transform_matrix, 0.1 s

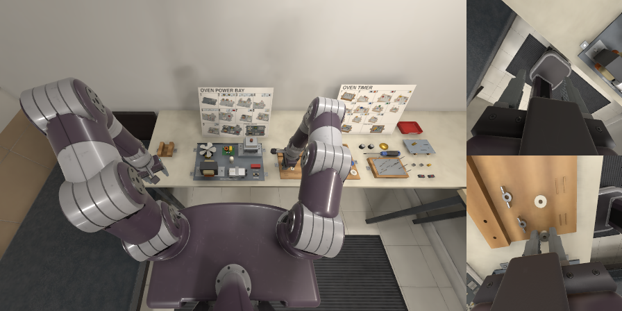R 435 -290 44, 1 0 -100, -100 1 -1, 19. L 308 327 206, 0 0 -100, 47 -88 0, 64. Base. Camera 10 -1 909, 50 0 -87, -1 -100 0
right matrix: -0.007 -1.000 0.005 0.435 -1.000 0.007 -0.002 -0.290 0.002 -0.005 -1.000 0.044; gripper: 0.019
left matrix: 0.884 0.467 0.003 0.308 0.467 -0.884 0.003 0.327 0.004 -0.001 -1.000 0.206; gripper: 0.064
base: 0.000 0.000 0.000

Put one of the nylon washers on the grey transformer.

right matrix: -0.007 -1.000 0.001 0.434 -1.000 0.007 0.000 -0.243 0.000 -0.001 -1.000 0.064; gripper: 0.000
left matrix: 0.884 0.467 0.003 0.307 0.467 -0.884 0.002 0.327 0.004 0.000 -1.000 0.206
